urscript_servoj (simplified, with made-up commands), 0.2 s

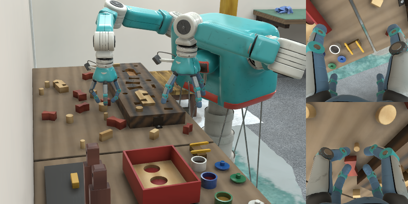R joints 107 27 -93 71 -71 79 88, 521 -47 80, -1 -1 -100, -90 43 0, 38, tips 0 -26 123, 26 0 123, 0 26 123, -25 0 123. L joints 84 76 -55 113 -75 101 -31, 418 282 182, 0 0 -100, 0 -100 0, 126, tips 0 73 123, 73 0 123, 0 -73 123, -73 0 123. Torso joints 318. Base. Camera 1116 1192 599, -51 -78 -36, -85 53 3
right: servoj([1.8629, 0.4718, -1.6183, 1.2470, -1.2372, 1.3783, 1.5346])
right: rq_move(178)
right: set_thumb([0.000, -0.026, 0.123])
right: set_index([0.026, 0.000, 0.123])
right: set_middle([0.000, 0.026, 0.123])
right: set_ring([-0.025, 0.000, 0.123])
left: servoj([1.4620, 1.3273, -0.9548, 1.9806, -1.3011, 1.7593, -0.5448])
left: rq_move(0)
left: set_thumb([0.000, 0.073, 0.123])
left: set_index([0.073, 0.000, 0.123])
left: set_middle([0.000, -0.073, 0.123])
left: set_ring([-0.073, 0.000, 0.123])
set_torso([0.318])
set_base([0.000, 0.000, 0.0000])

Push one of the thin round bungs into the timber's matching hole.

right: servoj([1.8327, 0.4557, -1.6363, 1.2499, -1.2667, 1.3420, 1.5458])
right: rq_move(195)
right: set_thumb([0.000, -0.021, 0.123])
right: set_index([0.022, 0.000, 0.123])
right: set_middle([0.000, 0.022, 0.123])
right: set_ring([-0.021, 0.000, 0.123])
left: servoj([1.4618, 1.3268, -0.9550, 1.9798, -1.3014, 1.7593, -0.5457])
